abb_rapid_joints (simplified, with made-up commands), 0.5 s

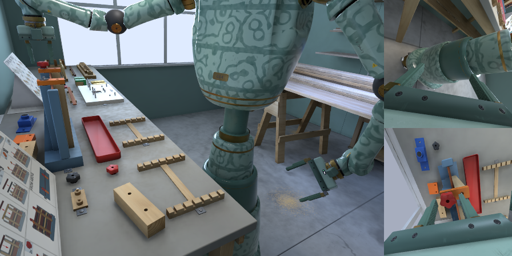R joints 51 47 -4 52 84 -136 136, 461 -607 1115, 0 -1 -100, -94 35 0, 51. L joints 1 46 -111 57 -112 -62 38, -7 276 739, 30 -72 -62, -45 -68 58, 110. Torso joints 500. Base. Camera 814 428 1258, -72 -58 -39, -64 77 4
T_ROB_R: MoveAbsJ [51.0,46.9,-4.3,51.9,84.1,-135.8,136.0], v10, fine, tool0;
T_ROB_R: g_MoveTo 51.3;
T_ROB_L: MoveAbsJ [0.8,45.8,-111.0,57.5,-111.6,-61.6,37.6], v10, fine, tool0;
T_ROB_L: g_MoveTo 110.0;
Set_torso [499.8];
Set_base [0.0,0.0,0.0];

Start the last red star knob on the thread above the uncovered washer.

T_ROB_R: MoveAbsJ [46.3,53.1,-12.0,68.7,106.4,-145.1,136.7], v150, fine, tool0;
T_ROB_R: g_MoveTo 61.3;
